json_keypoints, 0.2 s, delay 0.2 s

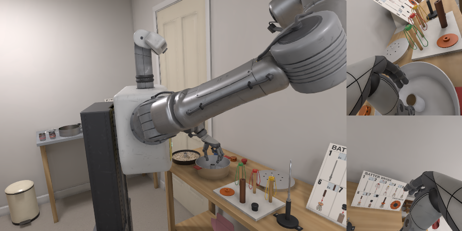R 569 -178 571, 0 0 -100, 100 0 0, 104, tips 9 -10 133, 25 112 135, 7 113 135, -11 113 131. L 390 392 85, 0 1 -100, -86 50 0, 47, tips 13 -19 134, 26 -82 135, 7 -83 135, -11 -43 72. Base. Camera 86 -857 643, 7 97 -22, 99 -8 -5
{"right": {"points": [569.4, -177.8, 690.5, 507.2, -178.0, 570.7, 630.9, -177.9, 570.4], "thumb": [8.8, -10.0, 133.1], "index": [24.9, 112.2, 134.9], "middle": [6.5, 112.7, 135.3], "ring": [-11.4, 113.1, 131.3]}, "left": {"points": [389.7, 391.7, 205.0, 360.9, 409.2, 85.0, 419.0, 375.4, 85.0], "thumb": [13.4, -19.0, 134.0], "index": [25.5, -82.4, 135.4], "middle": [7.1, -82.5, 135.2], "ring": [-11.1, -43.4, 71.6]}, "base": [0.0, 0.0, 0.000]}

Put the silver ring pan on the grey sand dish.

{"right": {"points": [569.4, -177.7, 690.6, 507.3, -177.7, 570.8, 631.0, -177.6, 570.5]}, "left": {"points": [391.3, 397.2, 161.5, 368.7, 409.9, 41.5, 413.9, 383.5, 41.6], "thumb": [14.9, -25.9, 134.0], "index": [25.5, -73.8, 135.3], "middle": [7.1, -73.9, 135.2]}, "base": [-0.1, -0.3, 0.000]}
